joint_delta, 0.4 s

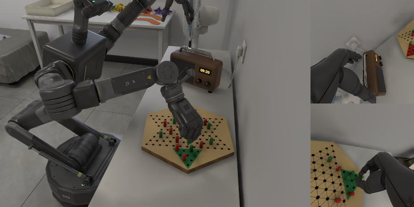R joints 131 45 -103 83 72 -82 69, 670 -317 94, 0 1 -100, 86 -52 -1, 1, tips 16 36 124, 17 58 125, 7 45 63, -10 43 56, -22 42 51. L joints 154 33 -85 87 98 -100 55, 511 138 330, 0 0 -100, -100 0 0, 96, tips 15 12 123, 21 -106 124, 4 -106 125, -13 -107 122, -28 -104 102. Torso joints 105. Base. Camera 734 -895 625, -24 78 -57, 96 29 0

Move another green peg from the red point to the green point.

R474511493507473516523499t501510497i501491496m500500500r500500500l500500500 L501500500499500499500500 B500500500
